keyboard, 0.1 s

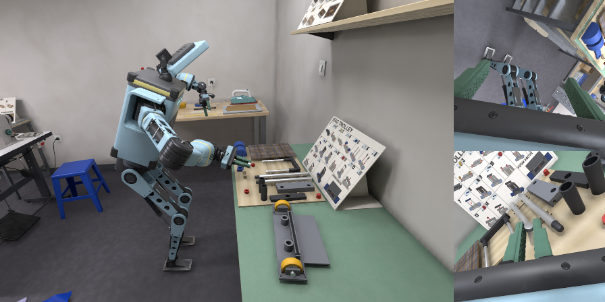R 69 515 1000, 93 28 -24, -35 42 -84, 12. L -177 446 1786, 21 81 -54, 30 -58 -75, 110. Base. Camera 1403, -3 40 91, 100 7 0

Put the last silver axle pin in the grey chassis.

R> d4 r5 s6 i5 e5 l1 x12
